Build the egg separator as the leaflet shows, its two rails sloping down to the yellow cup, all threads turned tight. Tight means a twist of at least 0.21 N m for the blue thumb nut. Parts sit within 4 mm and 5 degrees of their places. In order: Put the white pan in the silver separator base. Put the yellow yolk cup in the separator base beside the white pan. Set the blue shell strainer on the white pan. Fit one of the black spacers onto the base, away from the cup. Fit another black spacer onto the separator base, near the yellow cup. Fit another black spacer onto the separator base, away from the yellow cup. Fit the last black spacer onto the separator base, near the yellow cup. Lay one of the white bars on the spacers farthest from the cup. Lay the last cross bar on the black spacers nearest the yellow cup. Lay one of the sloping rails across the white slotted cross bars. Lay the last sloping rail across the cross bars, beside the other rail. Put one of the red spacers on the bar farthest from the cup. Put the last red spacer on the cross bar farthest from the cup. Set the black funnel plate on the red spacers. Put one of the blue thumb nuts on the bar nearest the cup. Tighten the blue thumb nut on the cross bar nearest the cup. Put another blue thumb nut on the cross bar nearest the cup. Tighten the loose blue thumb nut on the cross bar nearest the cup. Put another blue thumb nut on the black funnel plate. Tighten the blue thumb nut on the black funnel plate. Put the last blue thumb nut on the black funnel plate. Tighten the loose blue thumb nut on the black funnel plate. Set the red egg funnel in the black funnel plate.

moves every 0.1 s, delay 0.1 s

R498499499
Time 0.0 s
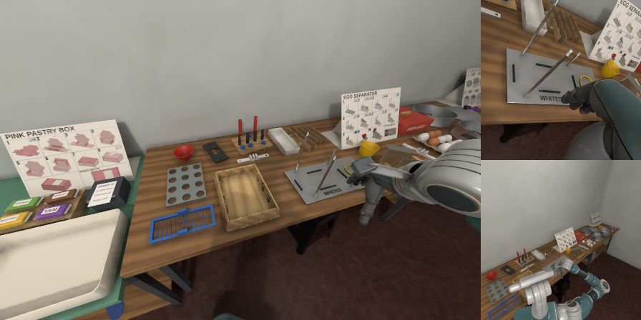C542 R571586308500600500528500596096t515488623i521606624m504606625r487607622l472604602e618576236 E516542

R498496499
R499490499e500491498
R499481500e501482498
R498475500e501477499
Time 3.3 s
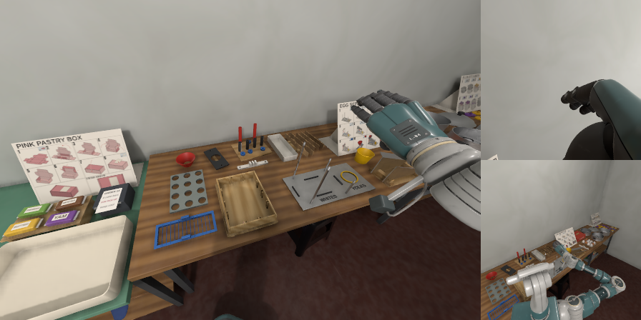C542 R575549335539536585436444553096t515488623i521606624m504606625r487607622l472604602e622562219 E516542

R485487489518483459500e499491474
R493493490518486453500
R500500492519489446500
R498503492520490439500
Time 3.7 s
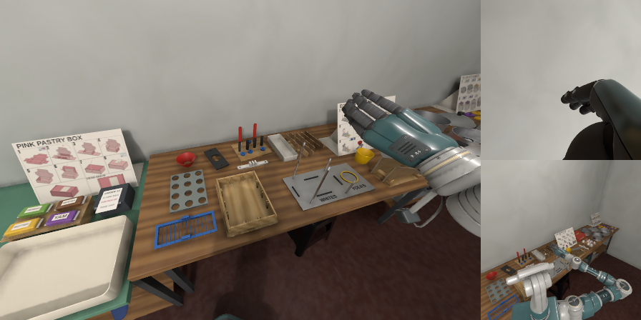C542 R570543331526491596404485525096t515488623i521606624m504606625r487607622l472604602e621559210 E516542

R490508489522488433500
R486516487522486430500
R488528486519484430500
R495539484516482432500
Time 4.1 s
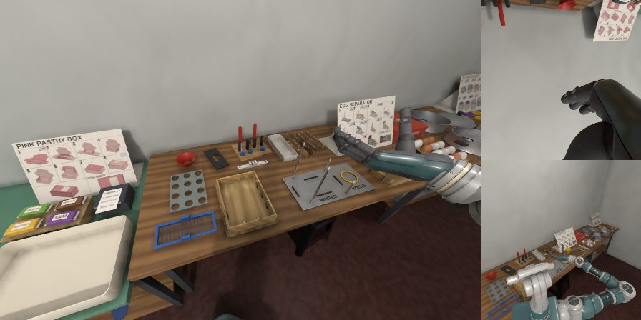C542 R566547327481456588425564517096t515488623i521606624m504606625r487607622l472604602e620558204 E516542

R501547483513480434500
R502549481509478438500
R499547481506476442500
R500543483503476445500
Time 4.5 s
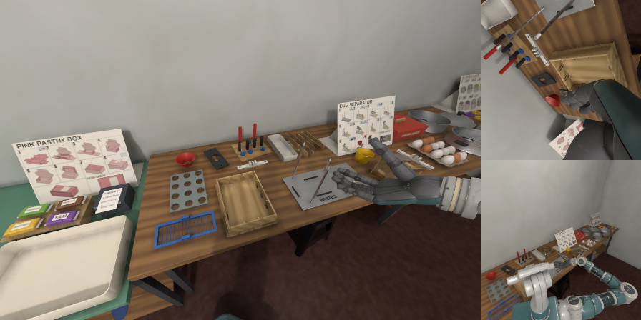C542 R564566319427484567498598521096t515488623i521606624m504606625r487607622l472604602e620557202 E516542

R505539485501477448500e503501512
R514533487499479451500
R522527488498481454500
R528521490496483456500
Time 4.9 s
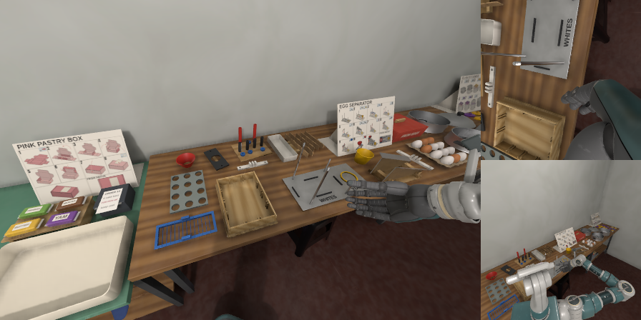C542 R569585312419541541555577531096t515488623i521606624m504606625r487607622l472604602e621558206 E516542

R532514491495486459500
R534508493495489462500
R534502493495492465500
R532496494495494468500
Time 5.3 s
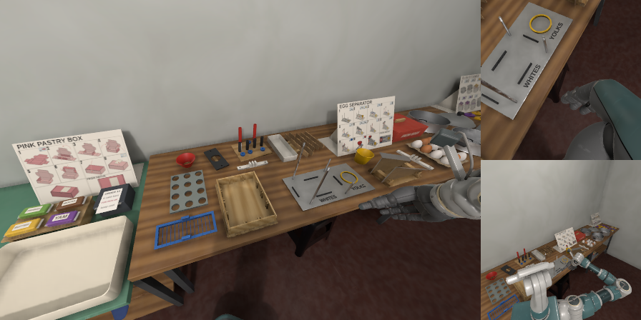C542 R584592308448582524582540541096t515488623i521606624m504606625r487607622l472604602e621559211 E516542

R529492494495495472500
R526490495495497475500
R522490495495498478500
R518489495495499482500
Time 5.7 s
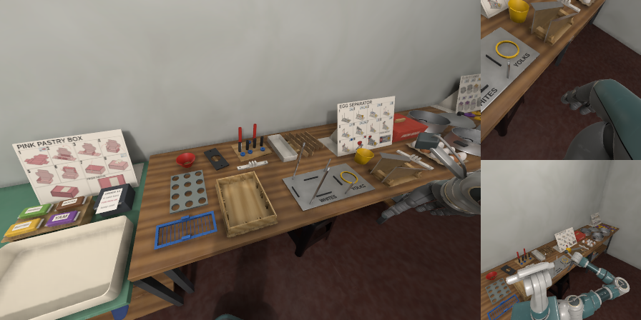C542 R598590306482597516589510544096t515488623i521606624m504606625r487607622l472604602e622560214 E516542

R514490495496500486500
R511491496498500489500
R507493497498500492500
R504495498499500495500
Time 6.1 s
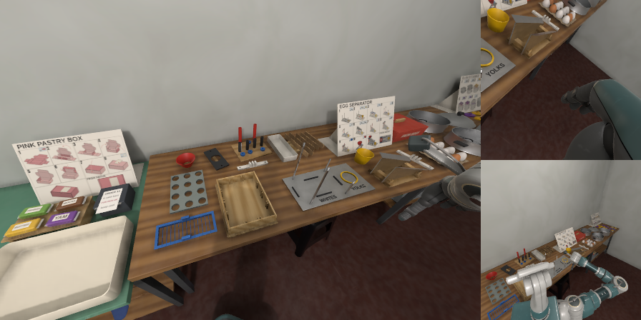C542 R605586304500599512589495545096t515488623i521606624m504606625r487607622l472604602e622560216 E516542

hold
R499499499500500499500
hold
hold
hold
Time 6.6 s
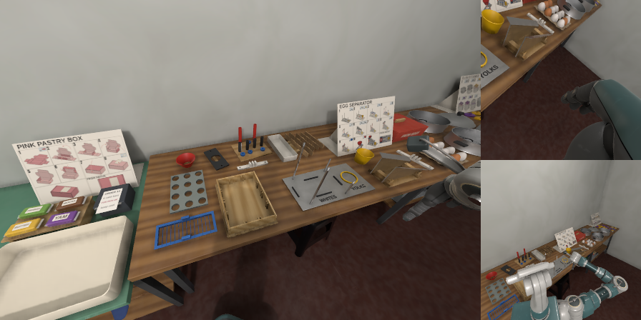C542 R606586304503599511589492545096t515488623i521606624m504606625r487607622l472604602e622560217 E516542

hold
hold
R497499499
Re499490497
R497499499
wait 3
Rt500498500i500503499m500501500
Rt500491496i500511495m500507497r500503498l500501499
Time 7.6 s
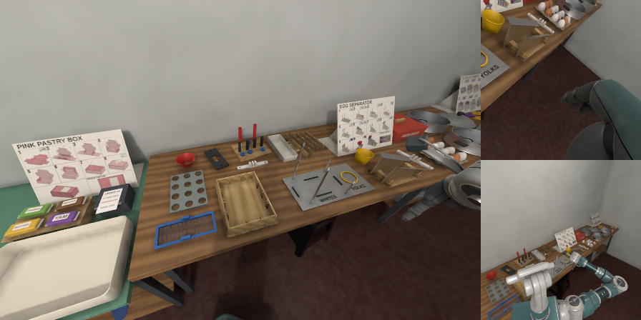C542 R606586304503599511589492545096t515488623i521606624m504606625r487607622l472604602e622560217 E516542

Rt500484491i500518489m500515491r500509495l499507496
Rt503480486i500518487m500516488r500518488l499511492
Rt502484487i500515487m500515487r500519486l498518484
Rt500492492m500511491
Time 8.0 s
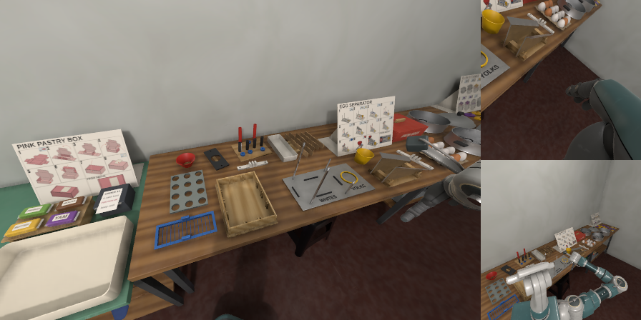C542 R606586304503599511589492545096t516472614i521622616m504620617r487617616l471609599e622560217 E516542

Rt497497497m500506495r500507494
Rt498499499
Rl499504496
B501497506
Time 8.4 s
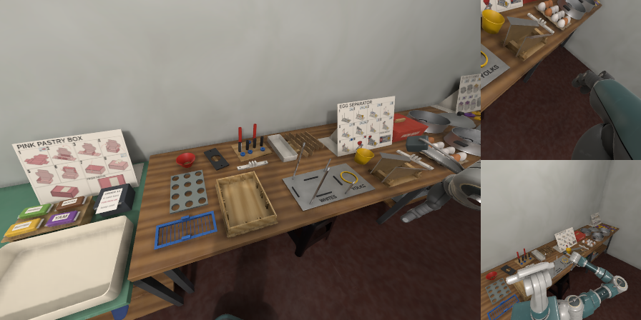C542 R606586304503599511589492545096t515464607i521630607m504630608r487630605l471620589e622560217 E516542

Rl499504495 B505490519
B509481536
B514472551
B517466563
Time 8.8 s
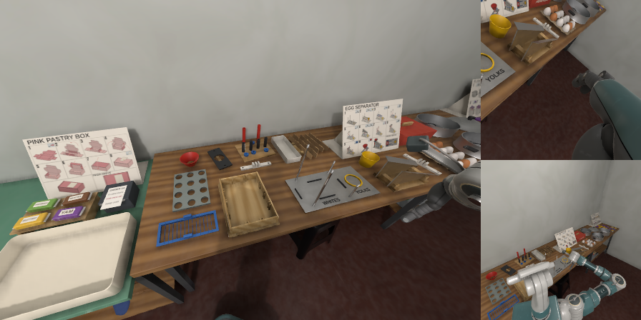C542 R607585304504599511589492545096t515464606i521630607m504630608r487631605l469625584e623560218 E516542

B520462572
B521461576
B521461576
B520463571
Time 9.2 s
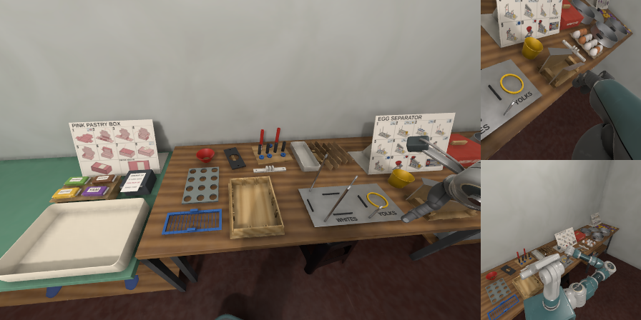C542 R606586304503599511589492545096t515464606i521630607m504630608r487631605l469625583e622560217 E516542

B517467563
B514473551
B509481537
B505489521
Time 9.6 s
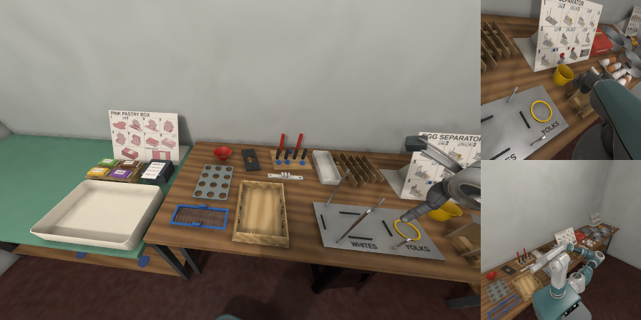C542 R605586304503599510589492545096t515464606i521630607m504630608r487631605l469625583e621560217 E516542

B501495511
B500492514
B499483529
B500471547
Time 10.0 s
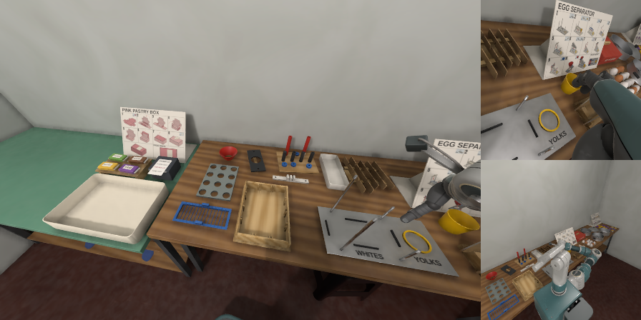C542 R606585303504599511589492545096t515464606i521630607m504630608r487631605l469625583e622560217 E516542

B500463561
B501457570
B501455576
B501455576
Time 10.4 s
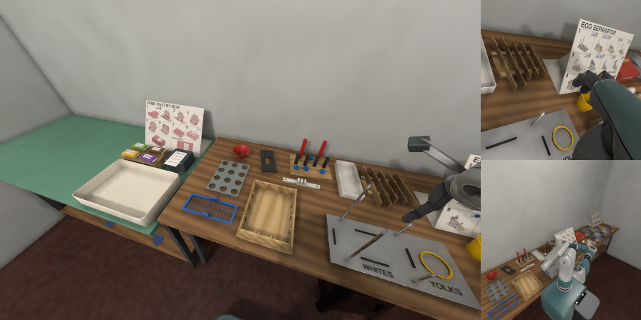C542 R607586304503599511589492544096t515464606i521630607m504630608r487631605l469625583e622560217 E516542

B501458573
B501462565
B501468554
B500477539
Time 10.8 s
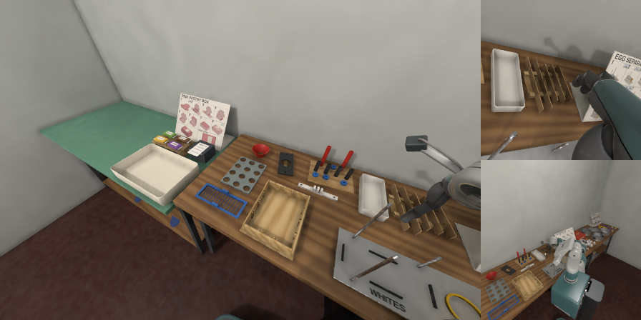C542 R606586304503599511589492545096t515464606i521630607m504630608r487631605l469625583e621560218 E516542

B500487522
B499494510
B497493513
B492486528
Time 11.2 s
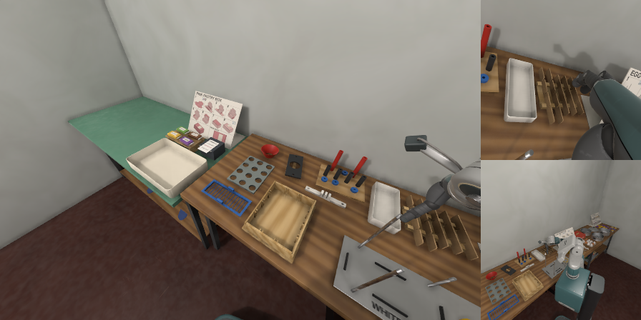C542 R605585304503599511589492545096t515464606i521630607m504630608r487631605l469625583e621560218 E516542

B488476546
B485468560
B483462569
B482459575
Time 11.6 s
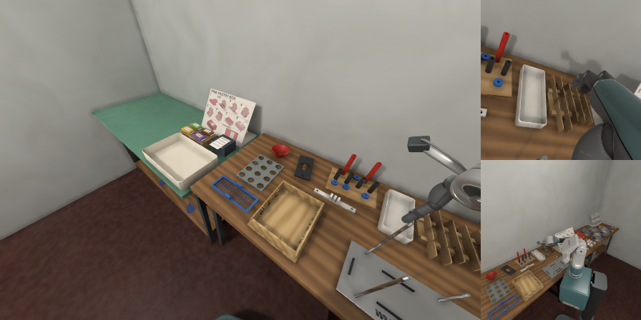C542 R607585303503599511589492545096t515464606i521630607m504630608r487631605l469625583e623559216 E516542

B482458576
B483460574
B484464567
B486470556
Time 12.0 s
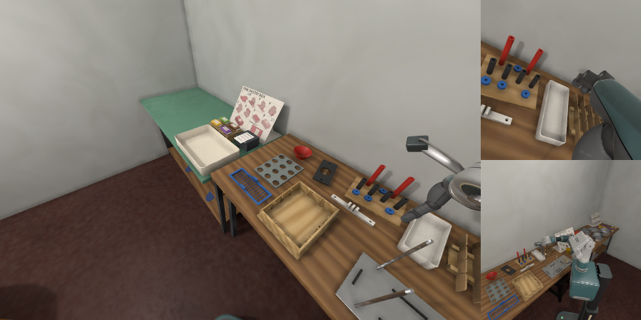C542 R606586304503599511589492545096t515464606i521630607m504630608r487631605l469625583e622560218 E516542

B489478542
B493486526
hold
hold
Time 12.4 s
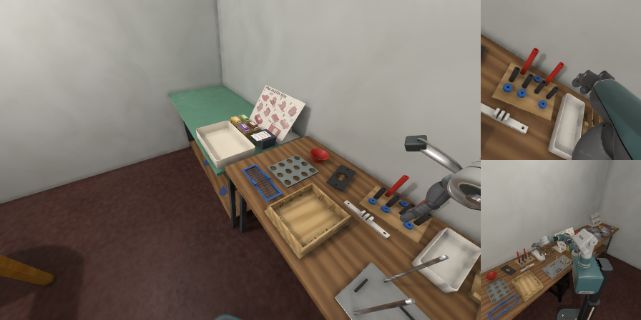C542 R606586304503599511589492545096t515464606i521630607m504630608r487631605l469625583e621560218 E516542

hold
hold
hold
hold
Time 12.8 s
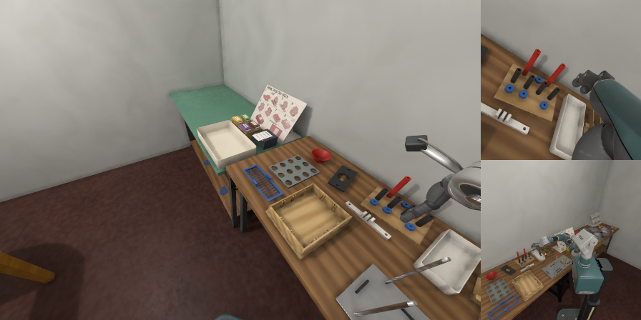C542 R606585304504599511589492545096t515464606i521630607m504630608r487631605l469625583e622560217 E516542

E489501
E465502
E431503
E397505
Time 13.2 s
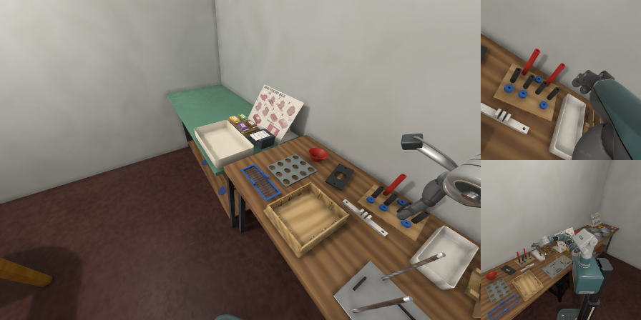C542 R603585307503599511587492548096t515464606i521630607m504630608r487631605l469625583e622560222 E514542

E370506
E354507
E353507
E366507
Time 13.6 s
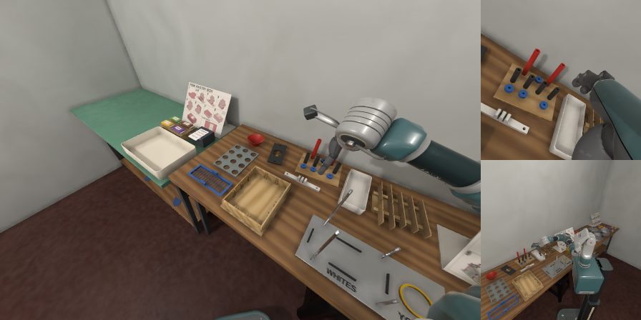C544 R557585347498599511557492582096t515464606i521630607m504630608r487631605l469625583e612559279 E488543

E392506
E428504
R499499498
hold
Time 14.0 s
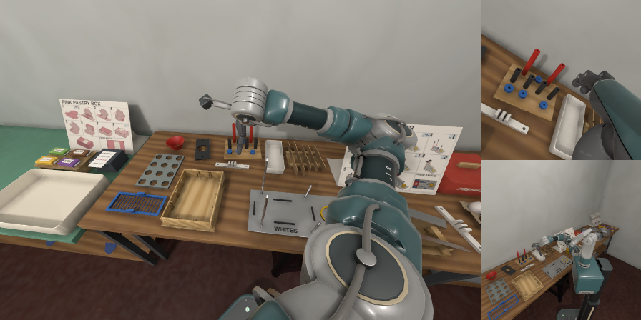C545 R494584361493599509511492599096t515464606i521630607m504630608r487631605l469625583e575559327 E459545

hold
hold
hold
hold
R502499509498507502500t500501501i500498502m500499501r500499501l500499501
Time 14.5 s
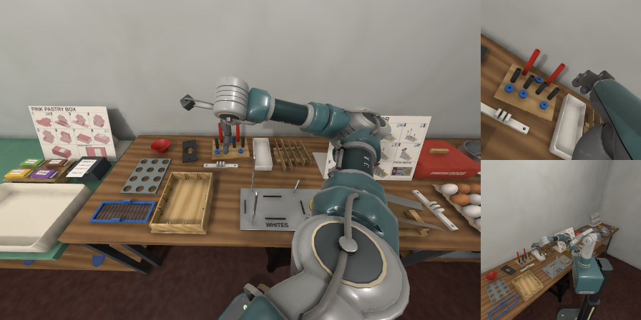C545 R487584361492599508505492600096t515464606i521630607m504630608r487631605l469625583e570558332 E456545

R503499519495514503500t500507506i500492506m500494506r500493506l502495506
R503500525494519504500t500512509i500487510m500488510r500488510l502491510
R503500524494519504500t500511509i500487510m500488510r500488509l502492509
R505499524494519504500t500508506i500489508m500488508r500489508l501490509
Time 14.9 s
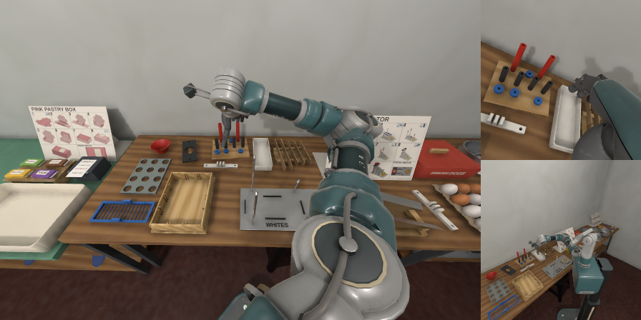C546 R488584368489599503525499597096t515472613i521620615m504622616r487622612l471618591e567559333 E456545

R506498523495519503500t500505503i500494504m500494504r500495503l501495504
R507499523496519503500t500504502m500496502r500496502l500496503
R508500523496519502500t500503502i500499500m500499500
R511500523497519502500t500503501i500494502m500496501r500499501
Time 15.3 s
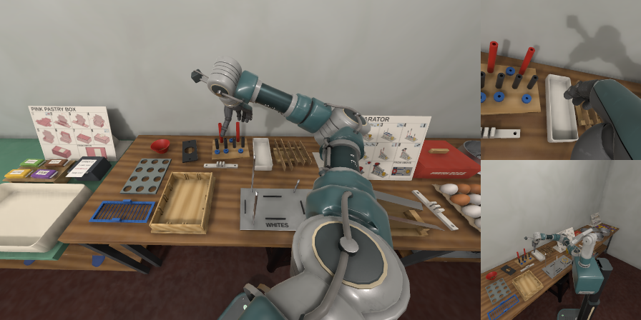C546 R490584379485599499549508587096t515480619i521612621m504613622r487614617l473608599e562560336 E456545

R513499522498520501500t500494497i500500499m500500501
R515499521500520501500t500502501i500501500m500501500
R516500521500520500500t500501501i500503499l499504497e494495503
R518502521500520500500e496493502
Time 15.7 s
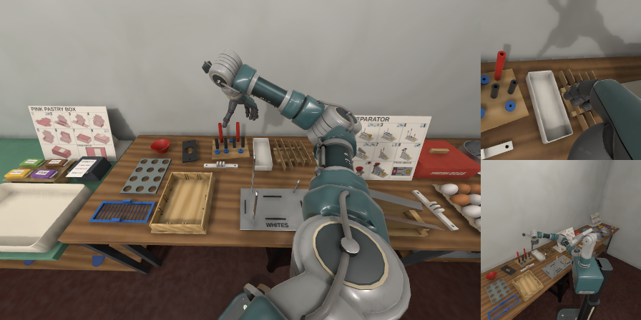C546 R495584388483598501571512570096t515480619i521612621m504613622r487613618l472608600e558560338 E456545

R519506521501520500500t500501500e496495502
R520517520502520499500e497502501
R522527519503519498500e499507500
R523538517504518498500e502508499
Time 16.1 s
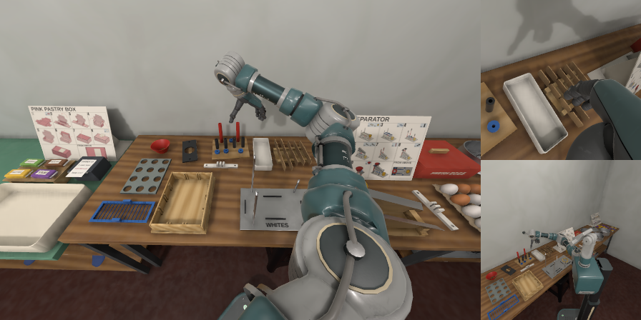C546 R503589398484599506587511547096t515482620i521612621m504613622r487613618l472610599e556559338 E456545

R524545514505517498500e504511498
R524548513506516497500
R524549513505515497500
R523549514505515497500
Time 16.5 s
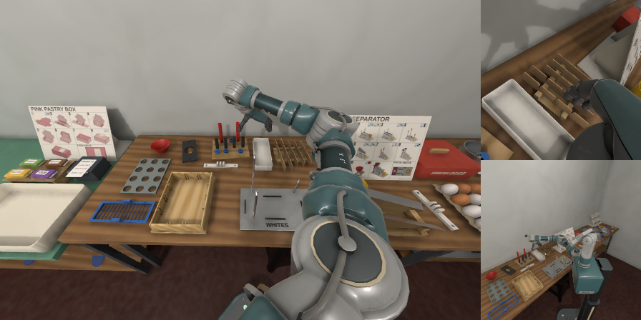C546 R513607405490598516596506526096t515482620i521612621m504613622r487613618l472610599e557563338 E456545

R523548513505515497500
R520542511505514498500
R517535509504512498500
R513527507503509498500
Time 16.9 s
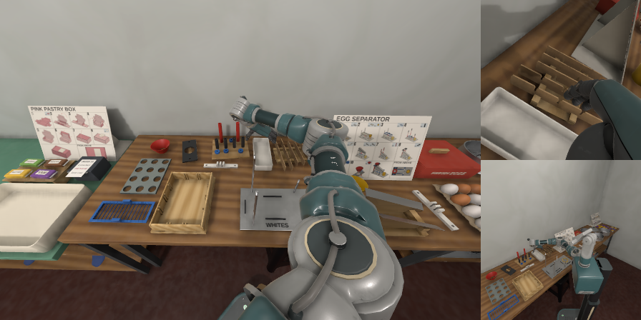C546 R522626411497597523600502506096t515482620i521612621m504613622r487613618l472610599e555569338 E456545

R510521505503507498500
R506512502
hold
hold
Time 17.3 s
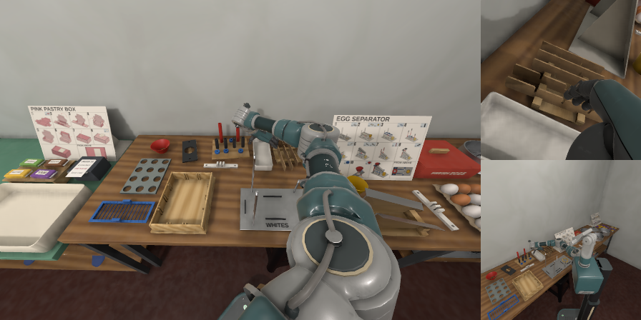C546 R526634413501597526600500498096t515482620i521612621m504613622r487613618l472610599e552572338 E456545

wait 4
R500498499
hold
hold
hold
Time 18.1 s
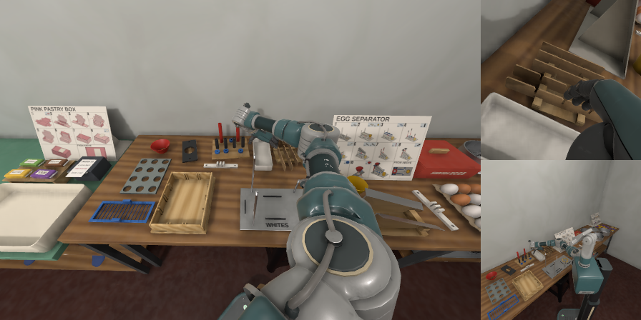C546 R526634413501597526600500499096t515482620i521612621m504613622r487613618l472610599e552572338 E456545

R501511500
R502523502
R501526501
R500520500
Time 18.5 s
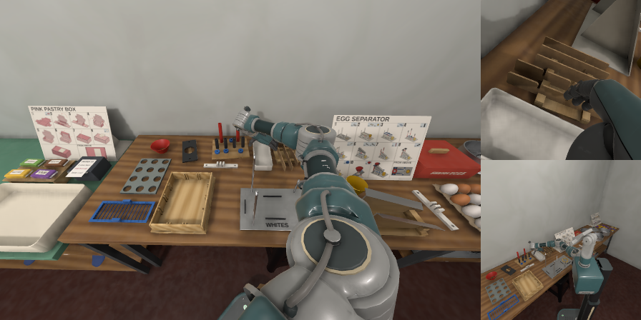C546 R526640414501597526600500498096t515482620i521612621m504613622r487613618l472610599e550574338 E456545

R500515498
R500513498
R500512498
R500511498
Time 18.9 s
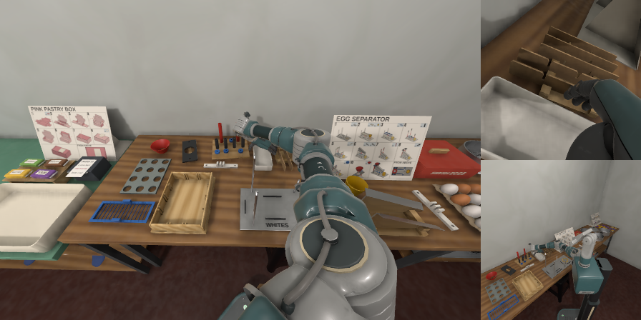C546 R526646414501597526600500499096t515482620i521612621m504613622r487613618l472610599e548577338 E456545

hold
R500501498
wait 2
Rt500506503i500495503m500494503r500494503l500491506
Rt500511505i500490505m500489504r500489503l500487508
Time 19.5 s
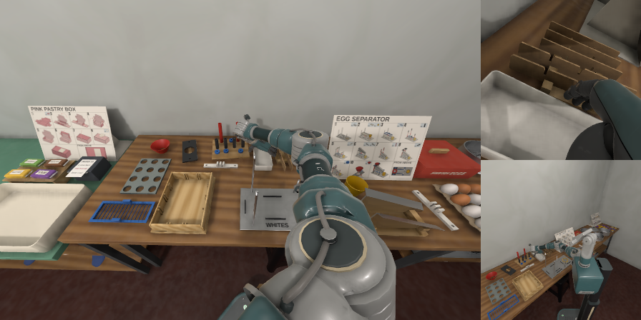C546 R526649414501597526600500499096t515482620i521612621m504613622r487613618l472610599e548578338 E456545

Rt500511504i500487504m500488503r500488503l500489506
Rt500510502i500488502m500489501r500490501l500498501
Rt500499500i500494500m500490500l500503498
Rt500495499i500501500m500495500r500495500
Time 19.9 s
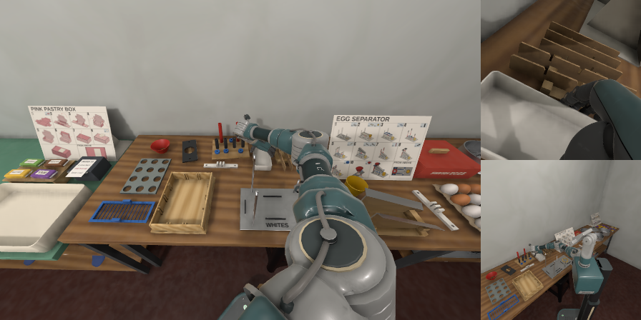C546 R526649414501597526600500499092t515492624i521599625m504599625r488600622l472598606e548578338 E456545

Rt500501500i500498501m500501500r500495500l500506497
Rt500514503i500493501m500501500l500506497
Rt500521503i500488501m500496500r500497500l500503498
Rt500521503i500488501m500494500r500496500l500499501
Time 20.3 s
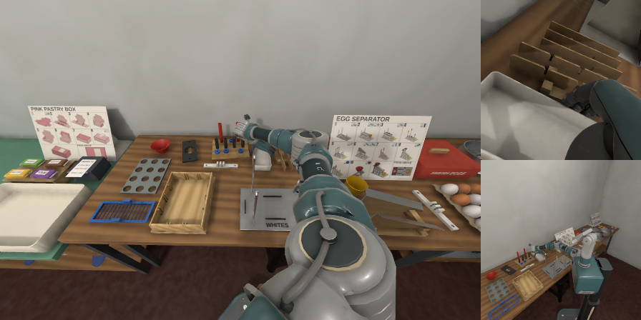C546 R526649414501597526600500499090t515492624i521596626m504597625r487595621l472606601e548578338 E456545

Rt500524504i500483501m500490500r500495501l500499500
Rl500501500
Ri500483500
Ri500484501r500496500
Rm500492500
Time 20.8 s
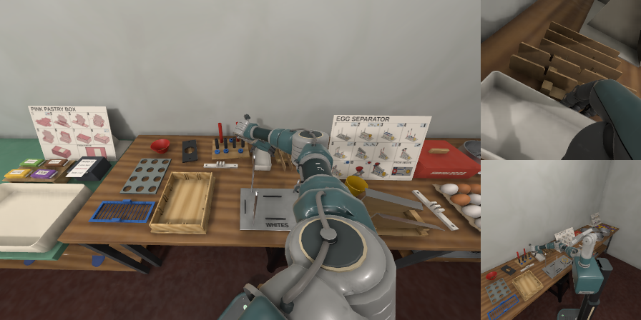C546 R526649414500597526600500499089t516491624i521595625m504595625r487595622l472606601e548578338 E456545

R500498499
R500492499
R499482498
R495467495500497500500
R490456491500494500500
